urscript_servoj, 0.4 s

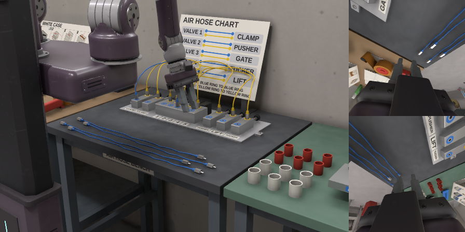R joints -15 32 45 91 -50 25 -8, 386 -174 137, 0 -33 -94, 94 -31 11, 24. L joints 4 47 18 111 -80 19 6, 387 287 134, -1 32 -95, -94 -33 -10, 24. Torso joints 907. Base. Camera -730 -1020 621, 73 59 -34, 63 -78 -2
servoj([-0.2671, 0.5589, 0.7856, 1.5951, -0.8676, 0.4349, -0.1337]) # right
rq_move(191) # right
servoj([0.0768, 0.8187, 0.3183, 1.9334, -1.4032, 0.3346, 0.1008]) # left
rq_move(190) # left
set_torso([0.907])
set_base([0.000, 0.000, 0.0000])

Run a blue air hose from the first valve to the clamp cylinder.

servoj([-0.3203, 0.6369, 0.9088, 1.5171, -1.1148, 0.6133, -0.0147]) # right
servoj([-0.0515, 0.8943, 0.4447, 1.8744, -1.5604, 0.5717, 0.2306]) # left
set_base([0.000, 0.000, -0.0001])
